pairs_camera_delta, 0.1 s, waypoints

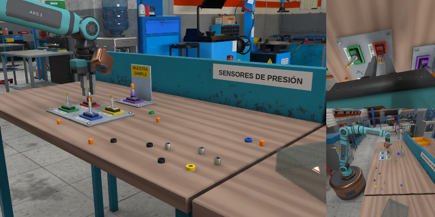R -269 -60 1212, 1 97 25, 67 -20 72, 22. Camera 296, -2 -97 -25

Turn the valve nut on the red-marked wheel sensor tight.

position x=+0 y=+0 z=+0 rotation rx=-0.8 ry=-43.3 rz=-11.7 grip=+1
